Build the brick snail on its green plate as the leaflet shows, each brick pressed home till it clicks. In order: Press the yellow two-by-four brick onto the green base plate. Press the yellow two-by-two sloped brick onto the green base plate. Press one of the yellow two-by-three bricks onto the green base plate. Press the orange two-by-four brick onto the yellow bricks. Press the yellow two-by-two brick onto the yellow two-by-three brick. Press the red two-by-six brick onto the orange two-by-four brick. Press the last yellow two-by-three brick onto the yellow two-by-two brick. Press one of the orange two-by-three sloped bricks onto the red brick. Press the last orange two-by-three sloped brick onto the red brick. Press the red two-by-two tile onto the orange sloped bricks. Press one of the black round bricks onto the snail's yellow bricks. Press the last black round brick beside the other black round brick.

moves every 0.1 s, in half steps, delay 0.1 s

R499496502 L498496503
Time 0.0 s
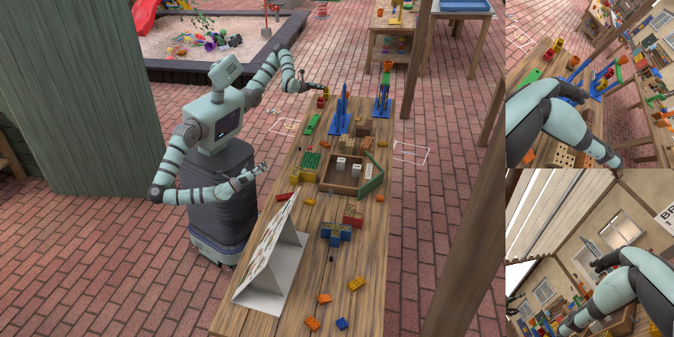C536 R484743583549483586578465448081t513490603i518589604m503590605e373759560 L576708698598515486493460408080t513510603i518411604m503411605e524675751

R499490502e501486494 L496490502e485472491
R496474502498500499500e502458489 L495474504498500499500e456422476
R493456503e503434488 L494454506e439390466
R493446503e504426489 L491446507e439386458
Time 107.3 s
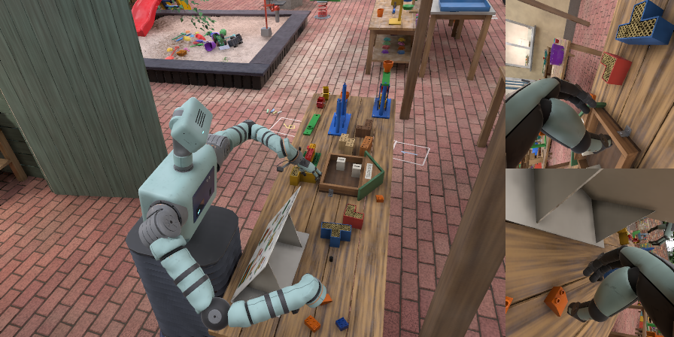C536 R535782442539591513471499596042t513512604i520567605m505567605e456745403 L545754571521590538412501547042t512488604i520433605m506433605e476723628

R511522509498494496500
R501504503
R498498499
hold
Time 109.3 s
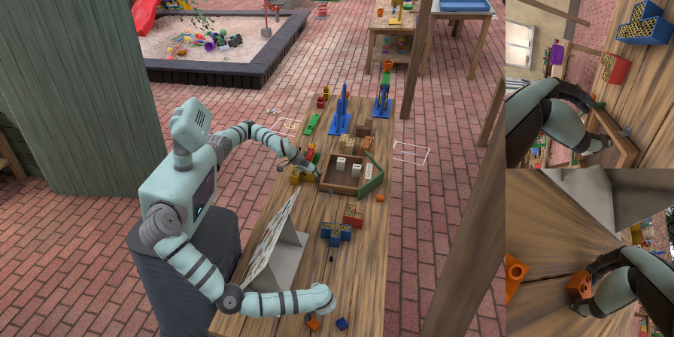C536 R542798445540591513469500595029t513519604i520561605m505560605e463747414 L545754571521590538412501547042t512488604i520433605m506433605e476723628

R497474498t502522494i499489498m499490497 L522496502495490501500
R497446498t501517495i499492498m499491497 L545496506490482505500
R498422499500498500500t501514497i499493499m499492498 L562494509487476506500
R498406499t501515496i499492498 L568494511485472505500
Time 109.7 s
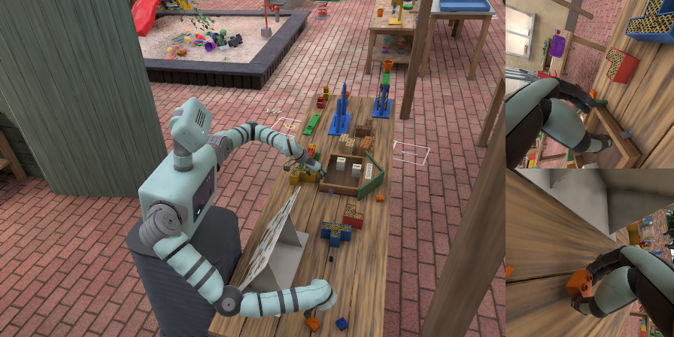C536 R542788445540591513468500595027t513521604i520560605m505560605e462745410 L554754572513593534406500535042t512488604i520433605m506433605e482724624

R498400499t501517495i499491498m500491497 L570496512484470504500
R497396501t502519494i499490498m500490497 L570496512482470503500
R497396501t502520494 L571494510483470501500
R498396499 L571494510484472500500
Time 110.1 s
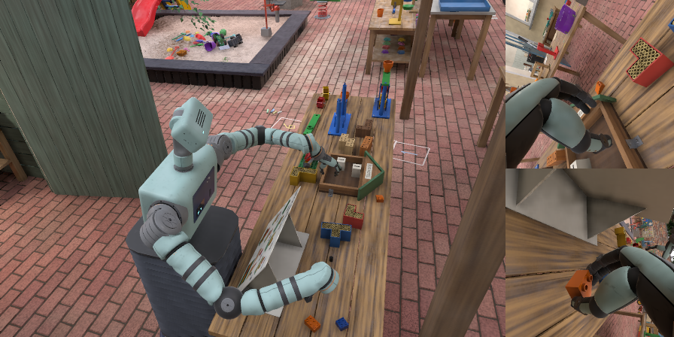C536 R542766445540591513468501595026t513521604i519560605m505559605e464736404 L570754574503597523401500513042t512488604i520433605m506433605e492727617

R498396499 L570496512484472500500
R498398499 L568496511482470499500
R497396498 L568494511483470497500
R497396498 L567494512483472497500
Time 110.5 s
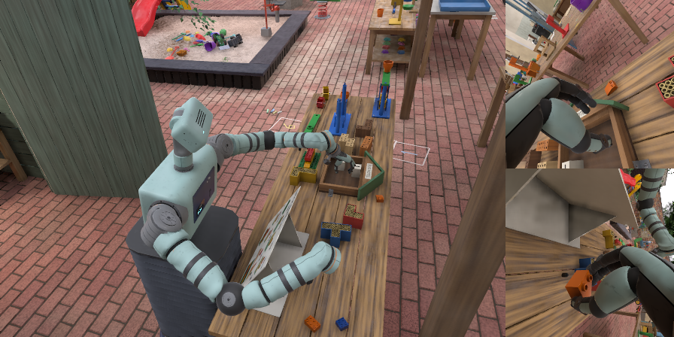C536 R542743445540591513468500595026t513521604i519560605m505559605e468724400 L586754577498599510400499491042t512488604i520433605m506433605e501728607

R497396501t501518495i500491498 L565496511484472495500
R497398501t501516496i500492498m500492497 L559496510487474494500
R497410498t501514497i500493499 L534496506493484496500
R497426498m500493498 L509496501
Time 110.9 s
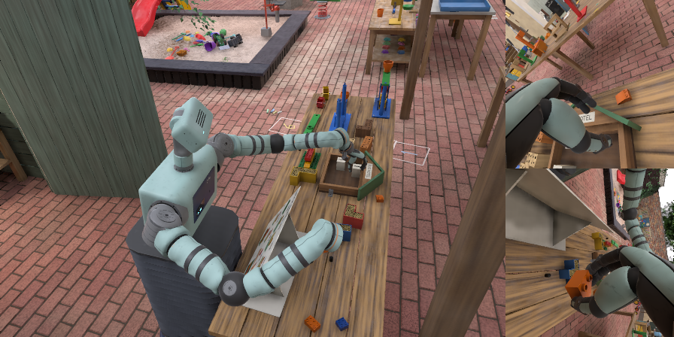C536 R542722445540591513468500595027t513520604i520560605m505559605e471711400 L598754579499600500404499473042t512488604i520433605m506433605e508727599

R496456500
Rt501515496
R498498499
Rt501514496i499494498
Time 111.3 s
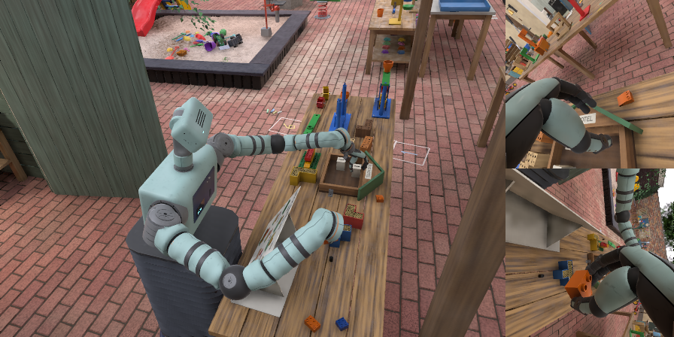C536 R541716445540591513468500595027t513520604i520560605m506559605e472707400 L598754579500600500404500473042t512488604i520433605m506433605e508727599

hold
hold
R495498497
R496498495 L497494498
